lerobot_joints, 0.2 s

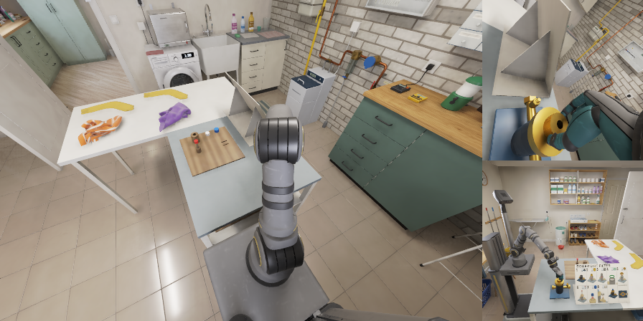R joints 13 25 -24 100 -2 21 19, 485 -301 148, 0 -1 -100, 65 -76 1, 19, tips 11 16 104, 13 58 105, 6 38 52. Torso joints 577. Base. Head -26 50. Camera 10 124 695, 58 -28 -77, -44 -90 0
{"j1.pos": 13.4, "j2.pos": 24.8, "j3.pos": -24.0, "j4.pos": 99.7, "j5.pos": -1.7, "j6.pos": 21.3, "j7.pos": 18.6, "grip.pos": 24, "thumb_x.pos": 10.8, "thumb_y.pos": 15.9, "thumb_z.pos": 104.5, "index_x.pos": 12.6, "index_y.pos": 58.0, "index_z.pos": 105.3, "middle_x.pos": 5.6, "middle_y.pos": 38.0, "middle_z.pos": 52.4, "t1.pos": 576.7, "forward.pos": 0.0, "left.pos": 0.0, "turn_left.pos": 0.0, "pan.pos": -26.0, "tilt.pos": 50.0}

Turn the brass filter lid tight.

{"j1.pos": 12.9, "j2.pos": 24.9, "j3.pos": -24.6, "j4.pos": 99.6, "j5.pos": -2.0, "j6.pos": 21.6, "j7.pos": 19.4, "grip.pos": 6, "thumb_x.pos": 22.4, "thumb_y.pos": 33.9, "thumb_z.pos": 100.0, "index_x.pos": 14.6, "index_y.pos": 42.5, "index_z.pos": 100.8, "middle_x.pos": 5.6, "middle_y.pos": 38.0, "middle_z.pos": 52.3, "t1.pos": 576.8, "forward.pos": 0.1, "left.pos": 0.1, "turn_left.pos": 0.0, "pan.pos": -25.9, "tilt.pos": 50.0}
